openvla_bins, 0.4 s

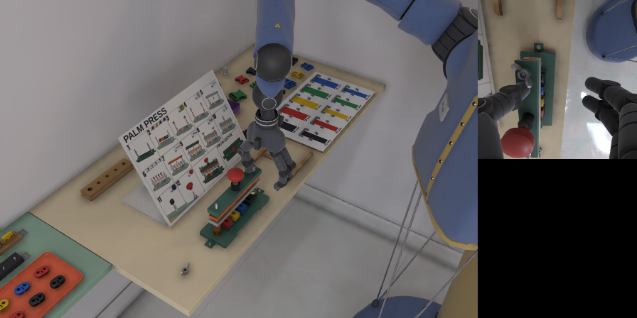R 72 41 1492, 1 75 66, 82 37 -43, 81, tips 0 -53 177, 15 50 178, -15 50 178. Camera 1156, 0 -76 -65

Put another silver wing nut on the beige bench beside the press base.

109 112 151 128 94 98 90 128 139 117 128 116 115 128 116 116
